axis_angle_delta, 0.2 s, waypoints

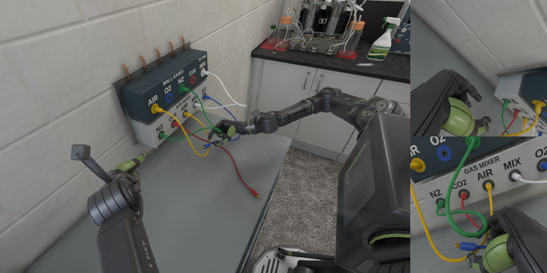R 532 -170 116, 47 74 -49, 88 -46 14, 17, tips 15 24 124, 15 69 126, 6 44 74, -10 40 66, -22 39 59. L 611 147 284, 15 -95 -27, -75 -29 60, 17, tips 15 -24 124, 15 -69 125, 7 -43 74, -10 -40 66, -21 -39 59. Base. Camera 266 400 694, 35 -66 -66, -90 -44 -4

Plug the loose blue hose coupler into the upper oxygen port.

right position: 1.3 0.5 -0.2; rotation: -0.80 -0.17 -0.58 1.7; gripper: 1.7; thumb: 0.0 0.0 0.0; index: 0.0 0.0 0.0; middle: 0.0 0.0 0.0; ring: 0.0 0.0 -0.1; little: 0.0 0.0 0.0
left position: 0.0 0.0 0.0; thumb: 0.0 0.0 0.0; index: -0.1 0.0 0.0; middle: 0.0 0.0 0.0; ring: 0.0 0.0 -0.1; little: 0.0 0.0 0.0
base: 0.0 0.0 0.0
